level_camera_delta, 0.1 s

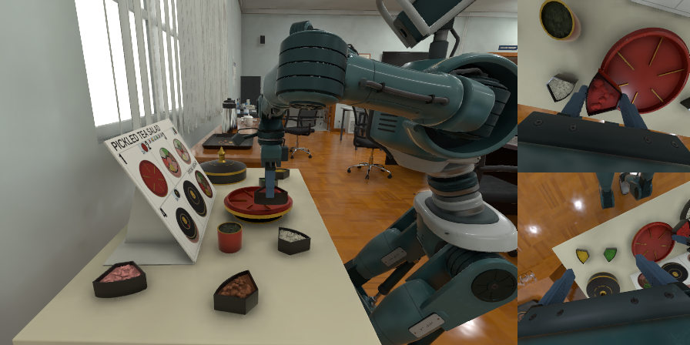R 135 30 959, 0 100 0, -20 0 -98, 110. L 31 247 666, 0 100 0, -1 0 100, 57. Base. Camera 359, 0 29 96, 100 -1 0

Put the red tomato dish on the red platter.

R502499499500500500500 L501499499500500500490 B526488494
